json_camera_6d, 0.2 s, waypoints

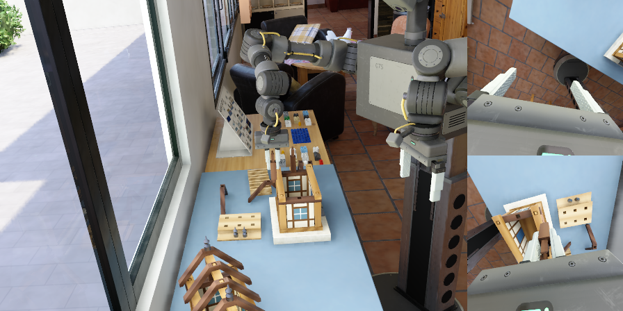R 134 33 1547, 9 90 42, -100 7 7, 19. L 429 64 1054, 10 90 43, -21 -40 89, 110. Base. Camera 978, -10 -90 -42
{"right": {"position": [0.134, 0.033, 1.547], "rotation": [-0.033, 0.427, -0.904, -0.995, 0.070, 0.070], "gripper": 0.019}, "left": {"position": [0.429, 0.064, 1.054], "rotation": [-0.973, 0.177, -0.151, -0.211, -0.400, 0.892], "gripper": 0.110}, "base": [0.000, 0.000, 0.000]}

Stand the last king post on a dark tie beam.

{"right": {"position": [0.185, 0.042, 1.540], "rotation": [-0.051, 0.430, -0.901, -0.994, 0.068, 0.088], "gripper": 0.000}, "left": {"position": [0.429, 0.064, 1.054], "rotation": [-0.971, 0.181, -0.157, -0.218, -0.399, 0.890], "gripper": 0.110}, "base": [0.000, 0.000, 0.000]}
